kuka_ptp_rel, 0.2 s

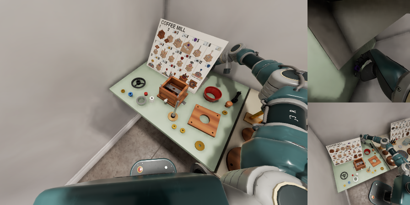R joints 85 50 -103 41 138 -51 -95, 697 -419 18, 31 -17 -94, 48 88 0, 14, tips 15 32 124, 24 60 126, 6 61 125, -10 40 61, -21 40 55. Torso joints 569. Base. Camera 123 -9 517, 54 -3 -84, -7 -100 0

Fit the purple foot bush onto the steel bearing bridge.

PTP_REL {A1 0.62, A2 0.49, A3 -0.06, A4 0.53, A5 -0.39, A6 -0.34, A7 0.42}
GRIP(0.5)
SET_ring({ring_x 0.0, ring_y 0.0, ring_z -1.6})
SET_little({little_x 0.0, little_y 1.0, little_z -0.9})
